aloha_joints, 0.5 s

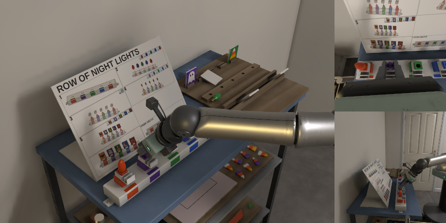R joints -49 79 -73 47 48 52 37, 798 272 963, 59 -25 -77, -39 -92 0, 21. Torso joints 536. Base. Camera 493 1015 1703, 24 -76 -61, -95 -30 0
[-0.860, 1.374, -1.273, 0.816, 0.833, 0.904, 0.638, 0.19, 0.536, 0.000, 0.000, 0.000]

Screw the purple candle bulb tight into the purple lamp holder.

[-0.802, 1.431, -1.339, 0.635, 0.778, 1.057, 0.887, 0.32, 0.537, 0.000, 0.000, 0.000]
